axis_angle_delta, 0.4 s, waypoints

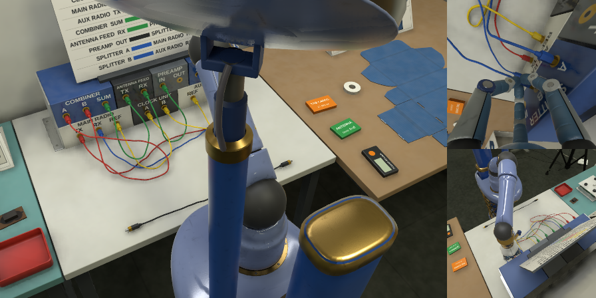R 625 -215 134, 11 -2 -99, 99 -11 11, 5, tips 0 -10 144, 10 0 146, -11 1 145. Base. Camera -390 350 1024, 59 -34 -73, -49 -87 2

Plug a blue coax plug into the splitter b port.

position: 1.1 -0.2 0.5; rotation: -0.05 -0.79 0.61 10.0; gripper: 0.0; thumb: 0.0 0.6 -0.3; index: -1.4 -0.2 -0.7; middle: 1.4 -0.3 -0.7
base: 0.0 0.0 0.0
